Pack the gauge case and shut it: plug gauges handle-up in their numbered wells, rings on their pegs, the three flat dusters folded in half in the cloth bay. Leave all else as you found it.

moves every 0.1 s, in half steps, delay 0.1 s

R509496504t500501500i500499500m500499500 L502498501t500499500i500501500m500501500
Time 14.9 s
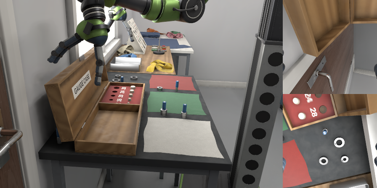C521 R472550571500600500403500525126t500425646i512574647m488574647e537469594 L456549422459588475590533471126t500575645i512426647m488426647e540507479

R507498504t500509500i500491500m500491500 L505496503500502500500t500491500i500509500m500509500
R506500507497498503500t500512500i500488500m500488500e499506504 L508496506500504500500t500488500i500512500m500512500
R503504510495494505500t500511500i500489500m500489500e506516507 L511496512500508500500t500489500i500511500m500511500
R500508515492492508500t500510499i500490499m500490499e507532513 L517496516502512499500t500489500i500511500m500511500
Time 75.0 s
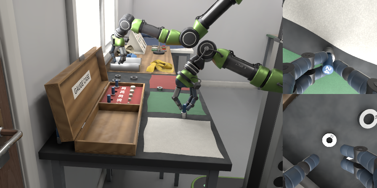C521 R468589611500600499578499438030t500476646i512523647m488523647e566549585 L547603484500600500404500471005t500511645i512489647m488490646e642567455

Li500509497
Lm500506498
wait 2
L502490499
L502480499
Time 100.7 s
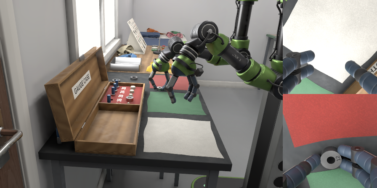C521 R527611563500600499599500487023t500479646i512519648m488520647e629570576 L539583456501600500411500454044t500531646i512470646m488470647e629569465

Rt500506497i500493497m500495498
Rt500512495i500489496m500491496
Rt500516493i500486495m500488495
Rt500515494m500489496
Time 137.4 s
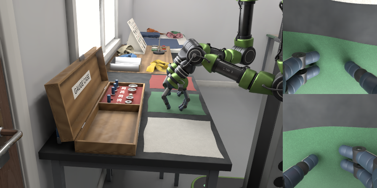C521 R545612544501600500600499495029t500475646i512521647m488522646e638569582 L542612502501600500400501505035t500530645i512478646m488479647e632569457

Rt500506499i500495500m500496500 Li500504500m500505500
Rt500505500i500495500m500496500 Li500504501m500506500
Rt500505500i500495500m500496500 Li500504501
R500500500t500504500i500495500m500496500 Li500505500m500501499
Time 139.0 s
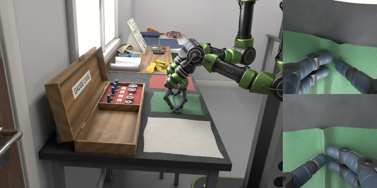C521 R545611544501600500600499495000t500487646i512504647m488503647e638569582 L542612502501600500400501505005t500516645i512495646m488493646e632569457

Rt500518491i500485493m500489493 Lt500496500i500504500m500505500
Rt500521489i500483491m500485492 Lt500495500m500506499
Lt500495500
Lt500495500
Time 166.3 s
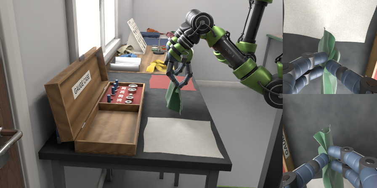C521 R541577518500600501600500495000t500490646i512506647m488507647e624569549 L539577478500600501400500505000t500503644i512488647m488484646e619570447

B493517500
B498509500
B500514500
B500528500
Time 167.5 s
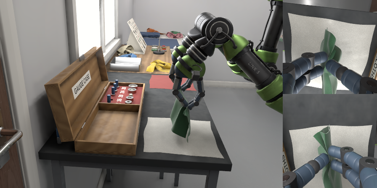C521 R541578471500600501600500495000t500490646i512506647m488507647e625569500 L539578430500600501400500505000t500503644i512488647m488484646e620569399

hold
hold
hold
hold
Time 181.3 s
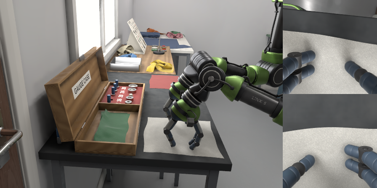C521 R541611469502600501600498495043t500469645i512529646m488529646e636570500 L538611427501600500400501505043t500530645i512471647m488471647e631570388

L502504499
R502504499 L502504499
hold
hold
hold
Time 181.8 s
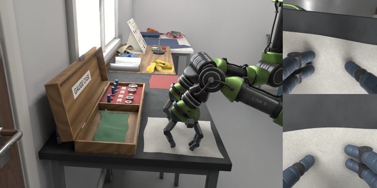C521 R541612469502600501600499495043t500469645i512529646m488529646e636570500 L538612427501600500400501505042t500530645i512471647m488471647e631570388

hold
Li500499500
R500502500
Rt500500501
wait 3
R504502501t500504500i500497500m500496500 L504500501t500496500i500504500m500504500
R508502500t500505500i500496500 L506502500i500505500m500505500
R510502499t500505500 L508502500t500496500
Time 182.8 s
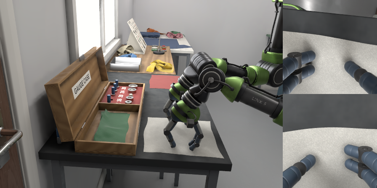C521 R541612469501600501600499495040t500471646i512528646m488528646e636570500 L538612427501600500400501505040t500529645i512472647m488471647e631570388

R512502499t500501500i500496501m500496501 L510502499t500496500i500505500m500505500
R513504501i500496501m500496501 L510502499t500496500i500505500m500505500
R513504501i500496500m500496500 L510502499t500495500i500505500m500505500
R513504501i500494500m500494500 L508502500i500505500m500505500
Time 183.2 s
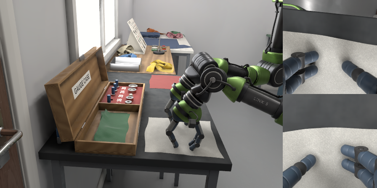C521 R542612469501600501600499495036t500470646i512523647m488523647e637570500 L539612427501600500400501505032t500526645i512476647m488476647e632570387

R513504501499500498500i500494500m500494500 L508502500t500495500i500505500m500505500
R513504501t500502500i500495500m500495500 L510502499t500495500i500505500m500505500
R512504499i500494500m500494500 L510502499t500495500i500505500m500505500
R512504499t500502500i500494500m500494500 L510502499t500495500i500505500m500506500
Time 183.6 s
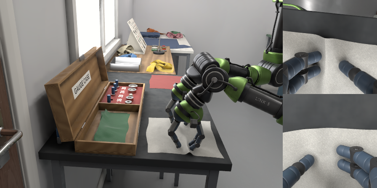C521 R543612469500600500600500495032t500468646i512517647m488517647e639570501 L540612427501600500400501505024t500521646i512480647m488480647e633570387

R512504499t500502499i500494500m500494500 L510502499t500495500i500505500m500506500
R513504501i500494500m500494500 L510502499t500495500i500506500m500506500
R513504501t500502499i500494499m500494499 L510502499t500494500i500506500m500506500
R513502501t500501500i500494500m500494500 L510502499t500494500i500506500m500506500
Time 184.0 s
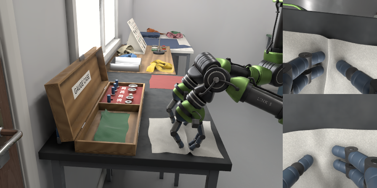C521 R544612469501600500600499495026t500467646i512511647m488511647e639570501 L542612427501600500400501505015t500517646i512485647m488485647e634570386

R512502499i500495500m500495500 L510504499t500493499i500506499m500507499
R510502499t500501500i500495500m500495500 Lt500493499i500506499m500506499
Rt500501500i500494500m500494500 L508504500t500493499i500506500m500506500
Ri500499499m500499499 Lt500493499m500505500
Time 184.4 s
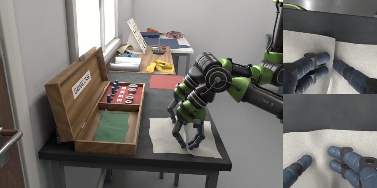C521 R545612469501600500600499495023t500465646i512505647m488505647e640570502 L542612427500600500400500505004t500513646i512492646m488492647e635570386

Rt500506499i500498499m500497499 Lt500493499i500505500m500505500
Rt500510498i500496497m500495497 Lt500497499i500506499m500507499
Rt500511498i500495498 Lt500494497i500504498m500504498
Lt500490496i500507497m500507497
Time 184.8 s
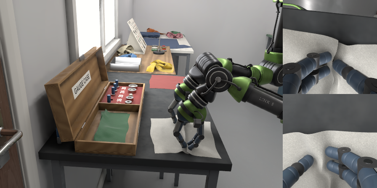C521 R545612469501600500600499495014t500470645i512501645m488501645e641570502 L543611427500600500400500505001t500513647i512494648m488495648e635570386

Rt500505499i500497499m500497499 Lt500487495i500508496m500508496
Rt500504500i500497500m500497500
hold
Rt500504500i500498500m500498500
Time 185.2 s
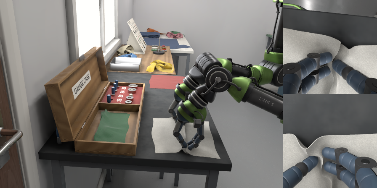C521 R546612469501600500600499495005t500475644i512497644m488497644e640570502 L543611427501600500400501505000t500512646i512495647m488495647e635570386

Rt500504499i500497499m500497499
Rt500504499
Rt500504499
Ri500499500m500499500
Rt500504499
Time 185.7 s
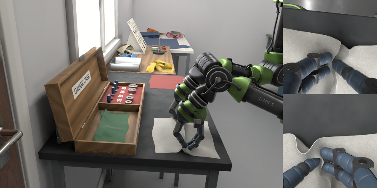C521 R546612469502600500600498495000t500478644i512495644m488495644e640570502 L543611427501600500400501505000t500512646i512495647m488495647e635570386

L502502499t500487495
R500498500t500504499i500498499m500498499
R500496500 L502500499m500509496
hold
R498494501499502502500 L500498500
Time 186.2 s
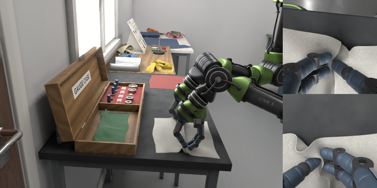C521 R546612469502600500600498495000t500479644i512495644m488495644e640570502 L543611427501600500400501505000t500511646i512495647m488494647e635570386

hold
R498494501 L501498502
L501496502
R500494500 Li500509496
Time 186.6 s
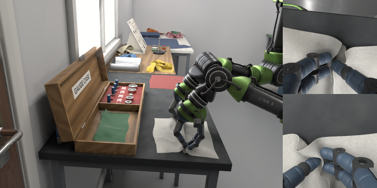C521 R545611469501600500600499494000t500479644i512495644m488495644e640570502 L543611427501600500400501505000t500510646i512494647m488494647e635570386

L500496500
R500494500 L502494499
L502492499
R500494500 L502490499
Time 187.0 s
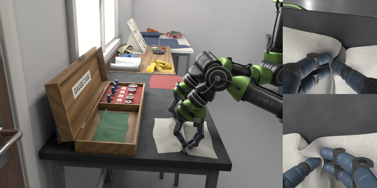C521 R545611469501600500600499494000t500479644i512495644m488495644e640570502 L543611427501600500400501505000t500510646i512494647m488495647e635570386

R502494499 L500490500
R500490500 L500486500
R500488500 L500484500
R500484500 L501482502
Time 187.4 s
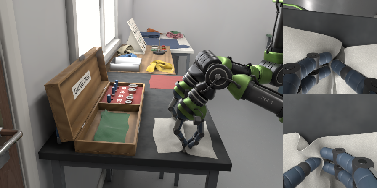C521 R545610469501600500600499494000t500479644i512495644m488495644e640570502 L542609427501600500400501505000t500510646i512494647m488495647e634570386

R500482500 L501482502
R498478501501500502500 L501482502
R498478501 L500482500
R498478501 L500484500
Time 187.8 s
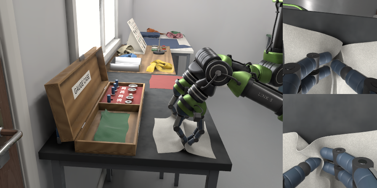C521 R544607469500600500600499494000t500479644i512495644m488495644e639570501 L542606427501600500400501505000t500510646i512494647m488495647e634570387

R499480498 L500484500
R499482498 L500486500
R499484498 L502488499
R500490500 L502492499
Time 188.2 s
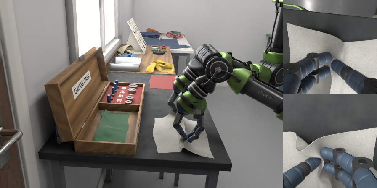C521 R544604469500600500600500494000t500479644i512495644m488495644e638570501 L542604427501600500400501505000t500510646i512494647m488495647e633570387

hold
hold
hold
R502494501 L501492502
R502486501 L501486502
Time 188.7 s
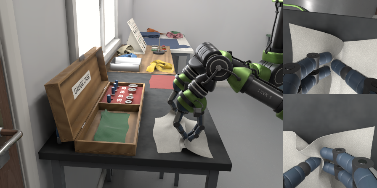C521 R543603469500600500600500494000t500479644i512495644m488495644e638570501 L542603427501600500400501505000t500510646i512494647m488495647e633570387

R502478501 L499478502
R502472501 L497472503499500502500
R505464503 L495464503
R505458503 L495458503
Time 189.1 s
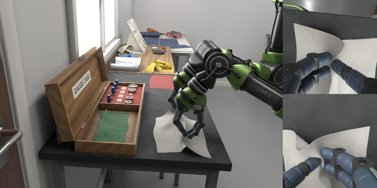C521 R544600469500600500600500494000t500479644i512495644m488495644e637570500 L542600427501600500400501505000t500510646i512494647m488495647e632570388

R503454503 L495454503
R501454504 L492452502
R497454503 L488452503
R490454503 L484454502
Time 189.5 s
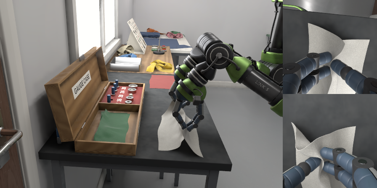C521 R544593470500600500600500494000t500479644i512495644m488495644e635570500 L540593428500600499400500505000t500510646i512494647m488495647e628570389

R482454503 L478456504
R474456505 L472456503
R466458505 L464458505
R462462504 L460462504
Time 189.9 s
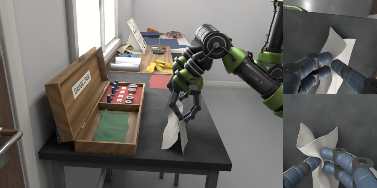C521 R541586470500600500600500494000t500479644i512495644m488495644e630570498 L537586428500600499400500505000t500510646i512494647m488495647e623570392

R461468502 L457466503
R463472501 L461470502501500502500
R468476502 L468476502
R474480503 L473480501
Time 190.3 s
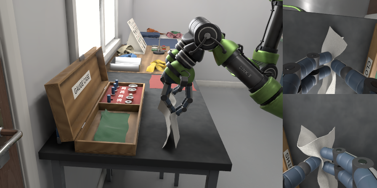C521 R535581471500600500600500494000t500479644i512495644m488495644e622569495 L530581429500600499400500505000t500510646i512494647m488495647e615569396

R480484501 L478482502
R485488500 L484486500
R492492500
hold
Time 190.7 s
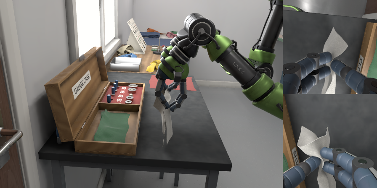C521 R531578471500600500600500494000t500479644i512495644m488495644e617568493 L526578429499600500400499505000t500510646i512494647m488495647e610568398

hold
hold
hold
hold
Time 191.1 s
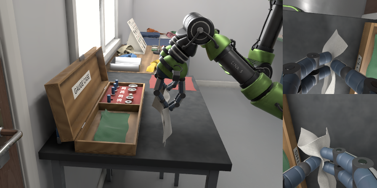C521 R530577471500600500600500494000t500479644i512495644m488495644e617568493 L525577429499600500400499505000t500510646i512494647m488495647e610568398

R502498499
hold
hold
hold
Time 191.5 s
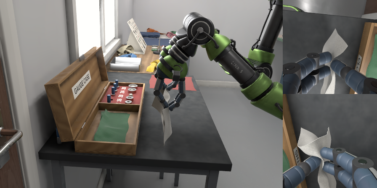C521 R530577471500600500600500494000t500479644i512495644m488495644e617568493 L525577429499600500400499505000t500510646i512494647m488495647e610568398

hold
hold
hold
hold
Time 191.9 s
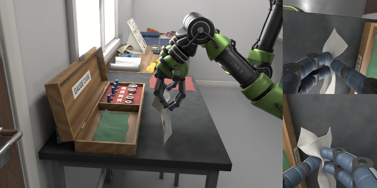C521 R530577471500600500600500494000t500479644i512495644m488495644e617568493 L525577429499600500400499505000t500510646i512494647m488495647e610568398

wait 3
R500500500500502500500 L498502501
R496504501500504500500 L494508502500498500500
R492508500500508500500 L488514501500496500500
R490512501500510500500 L484518502500494500500
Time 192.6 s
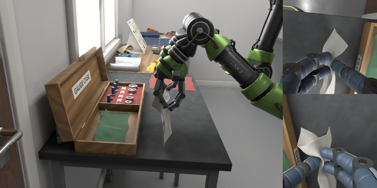C521 R530578471500600500600500494000t500479644i512495644m488495644e616568493 L525578429499600499400499505000t500510646i512494647m488495647e609568398

R485516500500514500500 L478522502502494499500
R484520500500516500500 L474526503502494499500
R479520499500518500500 L470524504502494499500
R475522500500518500500 L466522503500494500500
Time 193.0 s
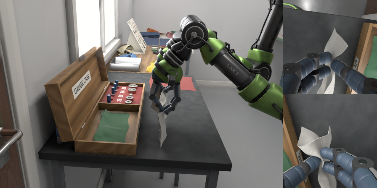C521 R527580471500600500599500487000t500479644i512495644m488495644e615568493 L521582429500600500400500502000t500510646i512494647m488495647e608567398

R469520502501518502500 L462516504
R466518503501516502500 L457510503
R461512502 L457506503
R459508502 L455504503
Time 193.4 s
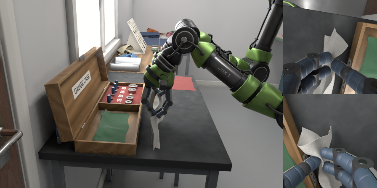C521 R522584471500600500597500477000t500479644i512495644m488495644e612567492 L515585430500600500400500499000t500510646i512494647m488495647e604566400

R457506503500502500500 L457504503
R455504503 L457502503
R453504502 L457504503
R453502502 L455504503
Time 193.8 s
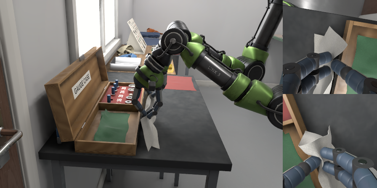C521 R515585471500600500597500475000t500479644i512495644m488495644e607565491 L507586430500600500400500499000t500510646i512494647m488495647e599564401

R455504503 L457508503
R455506503 L457508503
R457508503 L461512502
R457512503 L461514502
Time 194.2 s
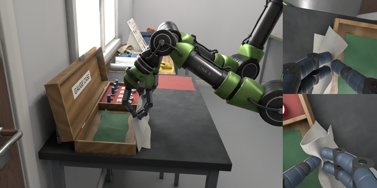C521 R507586472500600500597500475000t500479644i512495644m488495644e601563490 L500587431500600500400500499000t500510646i512494647m488495647e593562402

R459514502 L463518501
R462518504 L465518501
R462520504 L466520503
R464520503 L466520503
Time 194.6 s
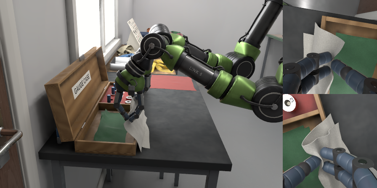C521 R500589472501600500597499475000t500479644i512495644m488495644e596561489 L494590431500600500400500499000t500510646i512494647m488495647e589560403

R463522501 L466520503
R463522501 L468522502
R463522501 L466520503
R466522503 L468522502
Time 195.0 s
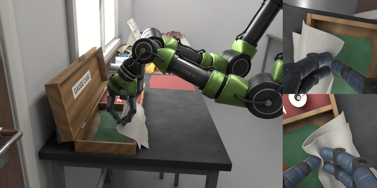C521 R494592472501600500597499475000t500479644i512495644m488495644e592559488 L488593431500600500400500499000t500510646i512494647m488495647e585558404

R468520502 L469520502
R470520504 L471518501
R469518502 L473518501
R472520503 L473516501
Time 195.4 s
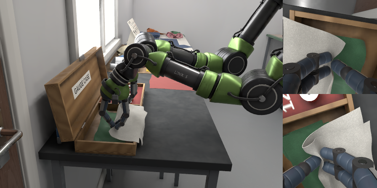C521 R488596473501600500597499475000t500479644i512495644m488495644e588557488 L482597431501600500400501499000t500510646i512494647m488495647e581555405

R472520503 L476518502
R474520503 L476518502
R473520501 L476518502
R473518501 L475520500
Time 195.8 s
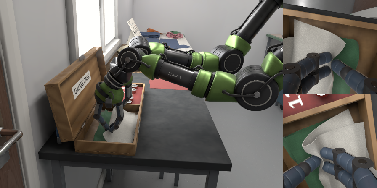C521 R483600473501600500597499475000t500479644i512495644m488495644e583554488 L477601432500600500400500499000t500510646i512494647m488495647e577552406

R473518501 L475518500
R476518502 L478516502
R478514502 L480512501
R482512503 L482510501
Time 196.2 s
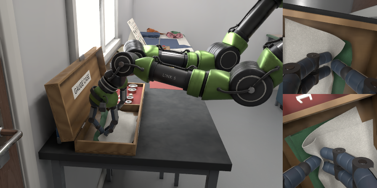C521 R478603473500600500597500475000t500479644i512495644m488495644e580552487 L473604432500600500400500499000t500510646i512494647m488495647e574550406

R482510501 L482508501
R482508501 L482508503
R480508501 L482506503
R480506503 L482506501
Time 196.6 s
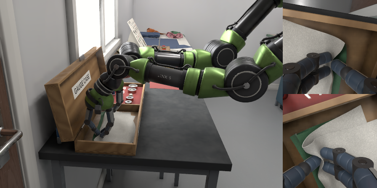C521 R475605473500600500597500475000t500479644i512495644m488495644e577549487 L470605432500600500400500499000t500510646i512494647m488495647e571548407

R484506502 L485506500
R488504501 L488504501
R492502500
L498498501
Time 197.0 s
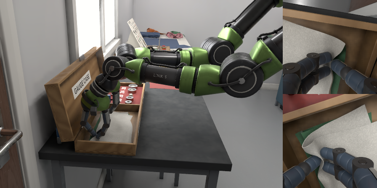C521 R472607473500600500597500475000t500479644i512495644m488495644e574547487 L467607432500600500400500499000t500510646i512494647m488495647e568545408

hold
hold
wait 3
Rt500502500i500504501m500504501 Lt500493496i500505497m500505497
Rt500499501i500517503m500517503 Lt500501499i500496499m500496499
